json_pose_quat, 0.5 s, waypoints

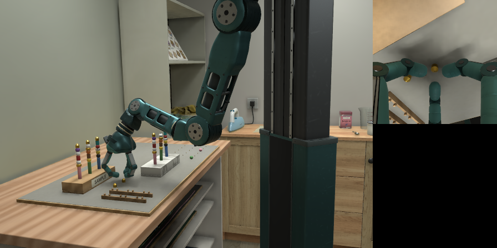R 350 -325 31, 0 0 -100, -99 11 0, 26, tips 0 -22 137, 18 10 136, -18 10 136. Base. Camera 576 883 405, -36 -92 -16, -93 36 -3
{"arm": {"position": [0.350, -0.325, 0.031], "rotation": [0.002, 0.667, -0.745, -0.001], "gripper": 0.026, "thumb": [0.000, -0.022, 0.137], "index": [0.018, 0.010, 0.136], "middle": [-0.018, 0.010, 0.136]}, "base": [0.000, 0.000, 0.000]}

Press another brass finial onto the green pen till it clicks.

{"arm": {"position": [0.350, -0.325, 0.009], "rotation": [0.001, 0.667, -0.745, 0.003], "gripper": 0.025, "index": [0.018, 0.011, 0.136]}}
